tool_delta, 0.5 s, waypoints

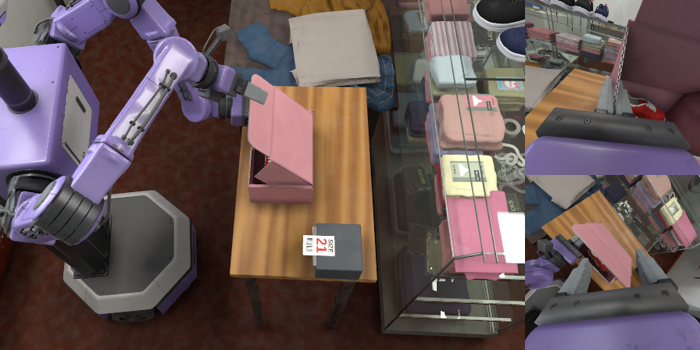R -73 855 655, 58 79 20, 73 -41 -55, 79. L -9 1068 765, 100 10 0, 0 -4 -100, 6. Camera 1196, -4 88 47, 100 5 0

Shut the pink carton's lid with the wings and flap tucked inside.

R515525542523477466513 L499500501500499500494
